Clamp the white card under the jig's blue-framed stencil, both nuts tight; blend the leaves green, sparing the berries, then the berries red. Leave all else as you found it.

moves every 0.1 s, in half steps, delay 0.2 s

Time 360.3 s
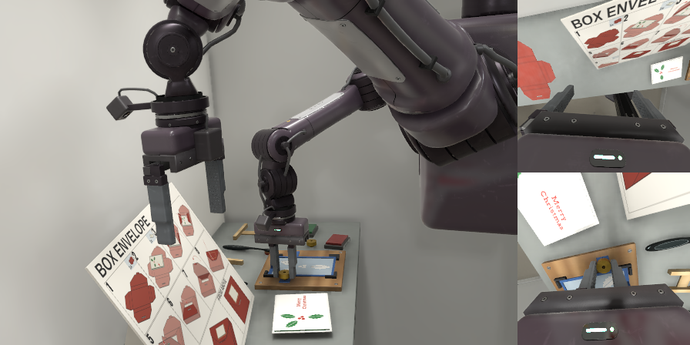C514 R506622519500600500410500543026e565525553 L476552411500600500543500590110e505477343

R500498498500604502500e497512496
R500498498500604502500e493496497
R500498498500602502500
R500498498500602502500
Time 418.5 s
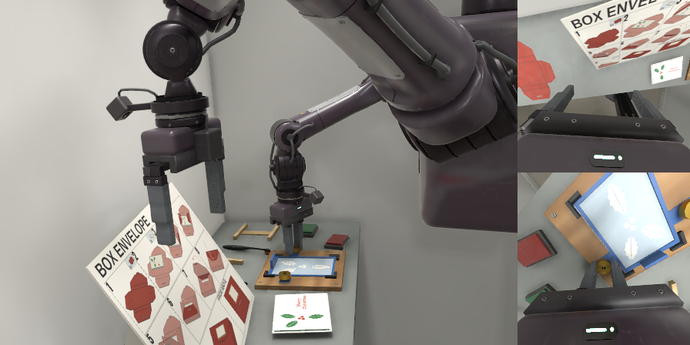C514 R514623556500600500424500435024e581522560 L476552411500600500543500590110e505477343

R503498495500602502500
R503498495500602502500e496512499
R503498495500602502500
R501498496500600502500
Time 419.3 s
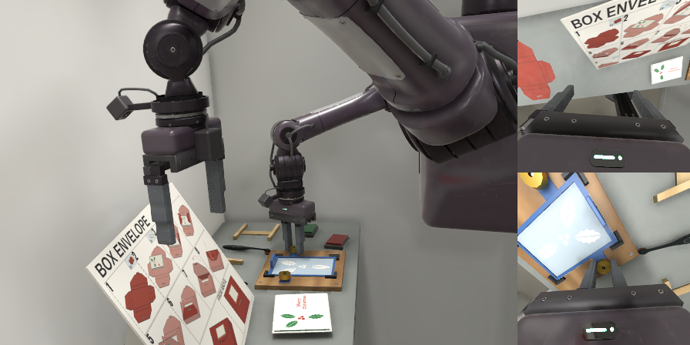C514 R514623556500600500438500579024e584529560 L477552411500600500543500590110e505477343

R501498496500608500500
R501498496500608500500
R504498497500586500500
R503498495500544500500
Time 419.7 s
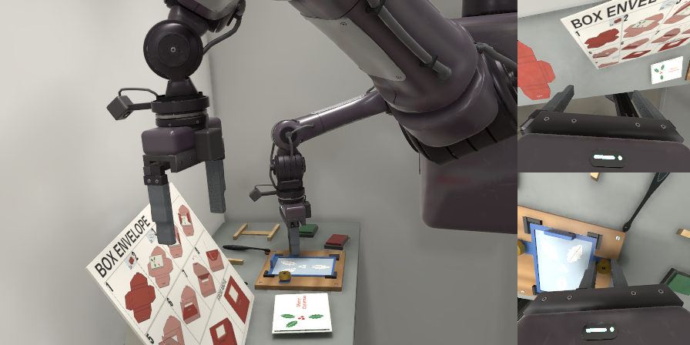C514 R514623556500600500499500600027e584530560 L476552411500600500543500590110e505477343

hold
hold
R500498498500546500500
R500498498500590500500
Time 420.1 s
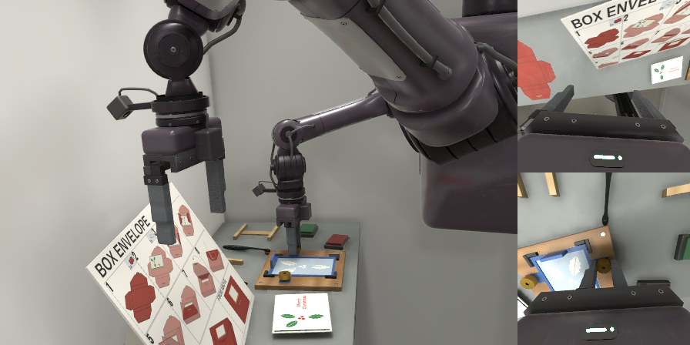C514 R514623556500600500536500593025e585531560 L477552411500600500543500590110e505477343

R502498498500602500500e493508497
R502498498500600502500
R500498498500566502500
hold
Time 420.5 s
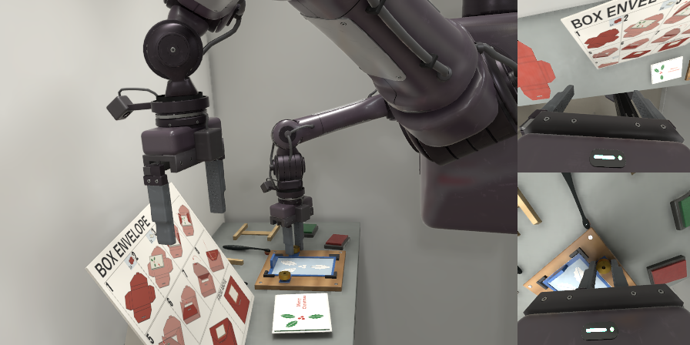C514 R514623556500600500576500565027e585533559 L477552411500600500543500590110e505477343

R502498498500508500500
hold
hold
R502498498500502500513
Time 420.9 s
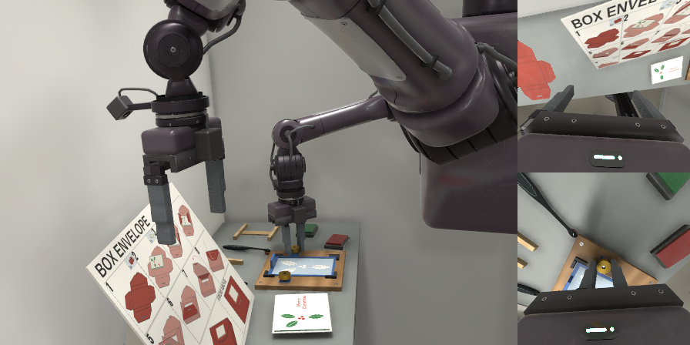C514 R514623556500600500591500540025e585534559 L477552411500600500543500590110e505477343

hold
hold
hold
hold
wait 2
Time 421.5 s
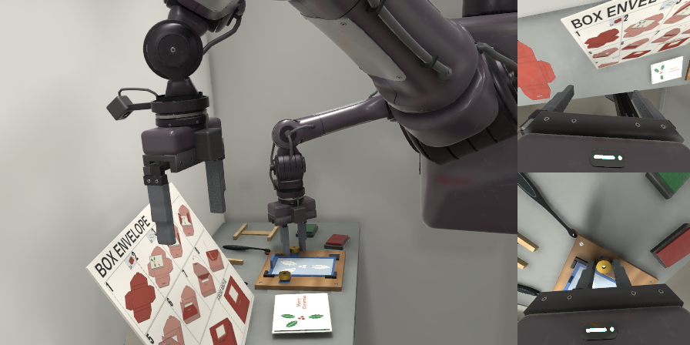C514 R514623556500600500592500540038e585534559 L477552411500600500543500590110e505477343

R502500500
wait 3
R502486498500492500500
R500472498500484500500
R489452496500472502500e488468504
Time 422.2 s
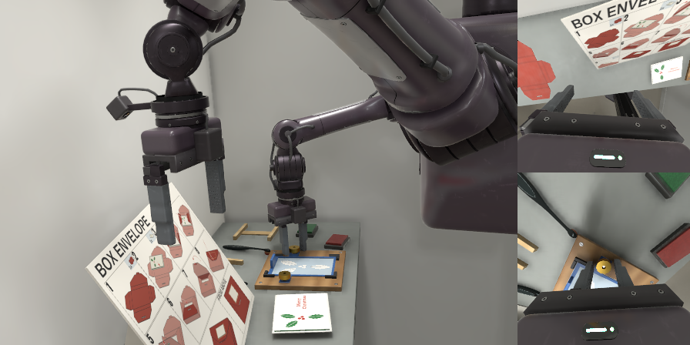C514 R514623556500600500592500539038e585534559 L476552411500600500543500590110e505477343

R473440486502460502500e474452502
R439454471507454505500e440450491
R404478456509454507500e413470475
R385492451509456509500e403486463
